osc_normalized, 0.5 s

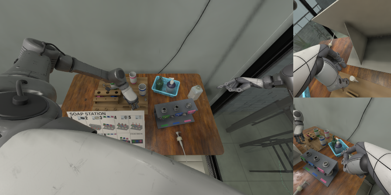R 618 -261 301, -47 33 -82, 68 73 -10, 0, tips 27 85 103, 30 114 134, 5 43 70, -11 40 63. L 435 265 129, 0 0 -100, 37 93 0, 30, tips 15 -27 134, 26 -74 136, 7 -74 135, -11 -44 71. Base. Head 22 58. Camera 120 26 847, 49 20 -85, 37 -93 0

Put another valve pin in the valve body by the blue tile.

[0.000, 0.000, 0.000, 0.000, 0.000, 0.000, 1.00, 0.000, 0.000, 0.000, 0.000, 0.000, 0.000, 0.000, 0.000, 0.000, 0.000, 0.000, 0.000, 0.001, 0.006, -0.309, 0.000, 0.000, 0.000, 0.41, 0.000, 0.000, 0.000, 0.000, 0.000, 0.000, 0.000, 0.000, 0.000, 0.000, 0.000, 0.000, 0.000, 0.000, 0.000, 0.000, 0.000]
